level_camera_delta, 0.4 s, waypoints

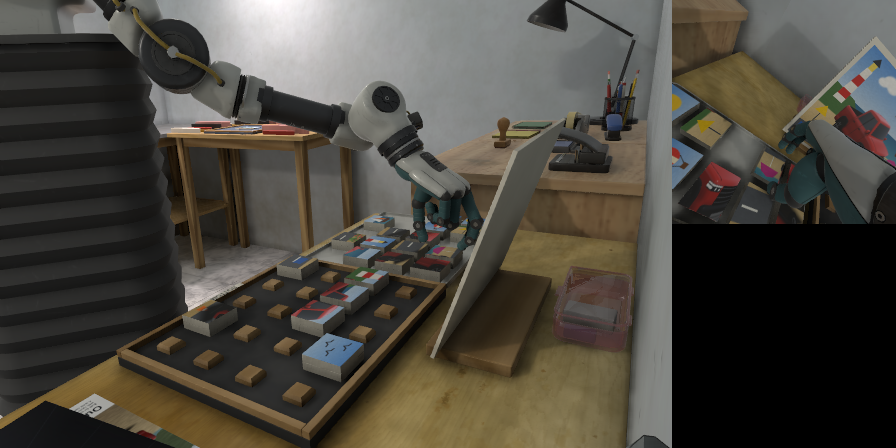R 156 244 698, 0 100 0, 84 1 -54, 51, tips 15 14 124, 24 80 125, 7 80 125, -10 40 66, -22 39 60. Base. Camera 292, -2 29 96, 100 5 0

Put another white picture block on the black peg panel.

R506502504500500499501t500500500i500500500m500500500r500500500l500500500 B500500500
